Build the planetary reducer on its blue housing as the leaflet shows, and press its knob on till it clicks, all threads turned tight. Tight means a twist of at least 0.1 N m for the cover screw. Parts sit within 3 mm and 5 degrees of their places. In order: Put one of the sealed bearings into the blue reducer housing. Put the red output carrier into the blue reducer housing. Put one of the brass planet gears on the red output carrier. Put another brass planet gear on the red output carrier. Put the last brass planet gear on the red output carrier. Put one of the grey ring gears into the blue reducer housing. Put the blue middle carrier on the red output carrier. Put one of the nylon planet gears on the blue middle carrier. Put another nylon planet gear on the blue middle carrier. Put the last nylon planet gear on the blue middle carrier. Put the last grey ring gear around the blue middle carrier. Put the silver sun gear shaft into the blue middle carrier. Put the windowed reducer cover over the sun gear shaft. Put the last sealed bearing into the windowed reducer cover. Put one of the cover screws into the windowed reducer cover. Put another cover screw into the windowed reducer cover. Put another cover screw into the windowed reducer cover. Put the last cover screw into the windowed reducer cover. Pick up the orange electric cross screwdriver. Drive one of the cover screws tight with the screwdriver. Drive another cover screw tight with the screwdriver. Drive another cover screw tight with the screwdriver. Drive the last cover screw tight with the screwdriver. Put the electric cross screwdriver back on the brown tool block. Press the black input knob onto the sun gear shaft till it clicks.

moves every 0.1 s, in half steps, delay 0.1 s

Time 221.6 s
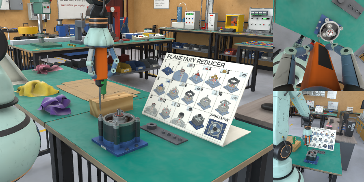C516 R471550481500600501559501419040t500476645i524517646m473513645e414429453

R499514502
R499516502i462484475m540490477
R500516500
R500516500
R500510500t500513494i462484476m539490477
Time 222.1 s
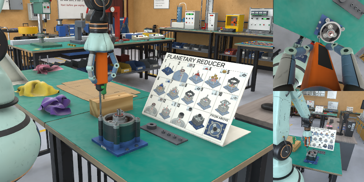C516 R471554482500600501559501419039t500476645i525516646m474514645e416429455

hold
Rm540491477
hold
R500510500
hold
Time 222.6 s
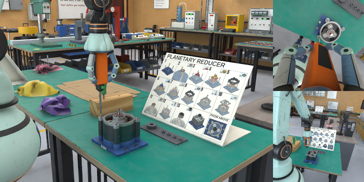C516 R471554482500600500559500419039t500476645i525516646m474514645e417429455

hold
hold
hold
Rm540492477
hold
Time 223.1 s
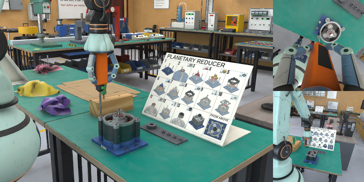C516 R471554481500600500559501419039t500476645i525516646m474514645e417429455

Ri463484476
R499508502
hold
R500508500i462483476
hold
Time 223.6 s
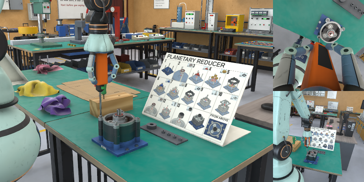C516 R471554482500600500559500419040t500476645i525516646m474514645e417429455

R500508500m540492477
hold
hold
hold
R500508500
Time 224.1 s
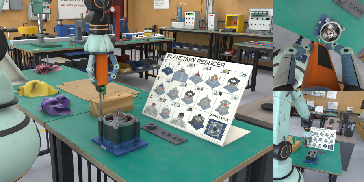C516 R471555481500600500559501419039t500476645i525516646m474514645e417429455

hold
hold
R499508502
hold
hold
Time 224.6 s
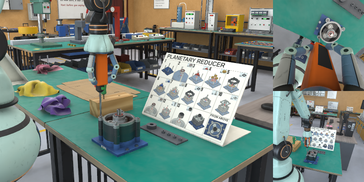C516 R471555482500600500559501419039t500476645i525516646m474514645e417430455

R500508500
hold
hold
hold
R500508500
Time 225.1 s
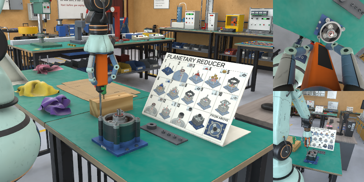C516 R471555482500600500559500419039t500476645i525516646m474514645e417430456

hold
hold
hold
Ri462483475
hold
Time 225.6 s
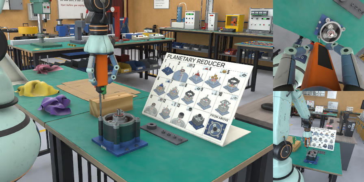C516 R471555481500600500559501419040t500476645i525516646m474514645e418430456

R499508502
hold
hold
hold
hold
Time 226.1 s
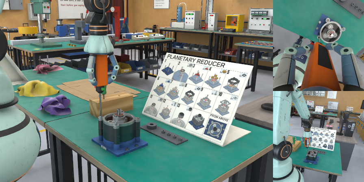C516 R471555482500600500559500419040t500476645i525516646m474514645e418430456

hold
R500506500
hold
Ri463484477
Ri462486477m540489475
